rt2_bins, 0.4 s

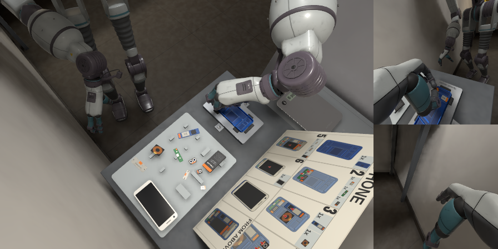R 337 -121 573, 0 1 -100, 82 -57 0, 119, tips 21 -14 152, 30 130 154, 6 130 154. L 595 279 877, -11 -3 -99, 30 95 -6, 0, tips 24 -44 133, 28 -71 135, 9 -55 79. Base. Camera 832 25 1482, -33 19 -93, 38 92 5

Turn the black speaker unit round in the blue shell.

0 128 128 128 128 128 128 0 128 128 128 128 128 128 128 128 128 128 128 128 130 128 226 255 128 128 128 128 128 128 128 128 128 128 128 128
